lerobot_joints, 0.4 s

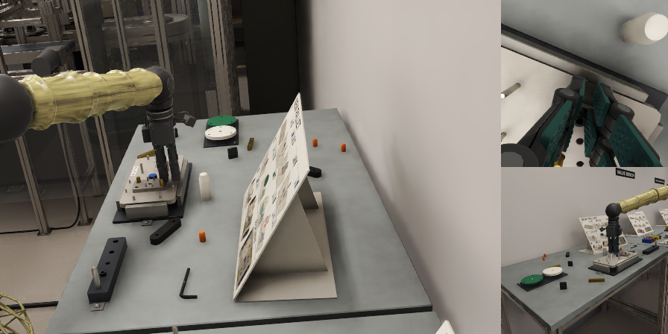R joints 122 66 51 114 -82 -76 65, 654 -395 72, 0 0 -100, -38 -92 -1, 12. Torso joints 613. Base. Camera 227 -1653 672, 42 80 -42, 86 -50 -8
{"j1.pos": 122.4, "j2.pos": 66.0, "j3.pos": 50.8, "j4.pos": 113.8, "j5.pos": -81.9, "j6.pos": -76.4, "j7.pos": 65.1, "grip.pos": 11, "t1.pos": 613.2, "forward.pos": 0.0, "left.pos": 0.0, "turn_left.pos": 0.0}

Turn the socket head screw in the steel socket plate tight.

{"j1.pos": 122.7, "j2.pos": 66.3, "j3.pos": 50.4, "j4.pos": 113.8, "j5.pos": -82.3, "j6.pos": -76.7, "j7.pos": 80.0, "grip.pos": 0, "t1.pos": 613.6, "forward.pos": 0.0, "left.pos": 0.0, "turn_left.pos": 0.0}
